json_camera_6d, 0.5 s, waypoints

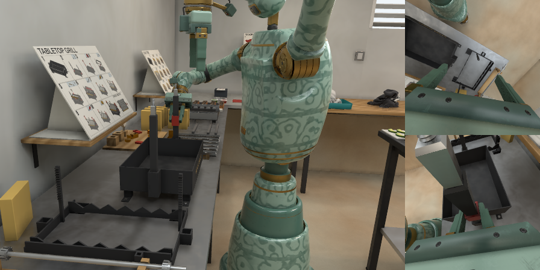R -109 -64 1336, -9 84 -53, -100 -6 8, 29. L -14 -175 818, -3 96 27, 16 27 -95, 110. Base. Camera 484, 3 -96 -27
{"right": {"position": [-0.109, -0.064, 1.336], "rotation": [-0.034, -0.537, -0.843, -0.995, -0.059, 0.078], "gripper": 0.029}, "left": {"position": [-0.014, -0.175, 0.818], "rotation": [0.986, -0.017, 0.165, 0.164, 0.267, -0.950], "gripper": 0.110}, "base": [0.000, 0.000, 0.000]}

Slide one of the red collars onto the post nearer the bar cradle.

{"right": {"position": [-0.110, -0.010, 1.352], "rotation": [-0.033, -0.532, -0.846, -0.994, -0.071, 0.084], "gripper": 0.019}, "left": {"position": [-0.014, -0.175, 0.817], "rotation": [0.986, -0.017, 0.165, 0.164, 0.267, -0.950], "gripper": 0.110}, "base": [0.000, 0.000, 0.000]}
